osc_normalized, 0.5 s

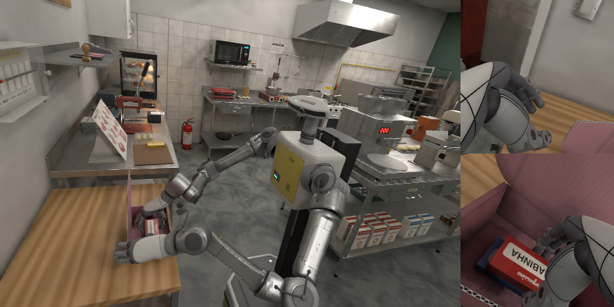R 705 -18 38, 0 0 -100, 100 1 0, 58, tips 13 14 134, 25 88 136, 7 89 135, -11 88 131. L 779 209 185, 43 -70 -57, -89 -44 -14, 35, tips 14 -25 134, 25 -76 135, 7 -76 135, -12 -76 132. Base. Camera 731 831 785, -33 -85 -40, -94 31 13

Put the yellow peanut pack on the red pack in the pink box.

[-0.016, -0.030, 0.310, -0.001, 0.002, -0.028, -0.21, -0.003, -0.011, 0.000, 0.000, 0.012, 0.000, -0.006, 0.015, 0.000, 0.000, 0.012, 0.000, 0.000, 0.000, 0.000, 0.000, 0.000, 0.000, 0.32, 0.000, 0.000, 0.000, 0.000, 0.000, 0.000, 0.000, 0.000, 0.000, 0.000, 0.000, 0.000, 0.000, 0.000, 0.000]
